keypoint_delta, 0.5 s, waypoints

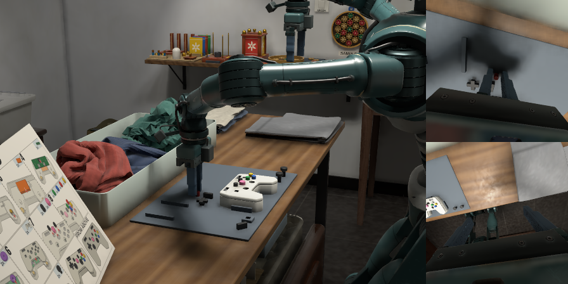R 238 251 1707, 0 100 0, 37 0 93, 110. L -48 526 1351, 0 100 0, 36 0 93, 19. Base. Camera 1381, 0 29 96, 100 1 0

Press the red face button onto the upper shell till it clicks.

R500500500 L500499500493500482507500518 B500500500
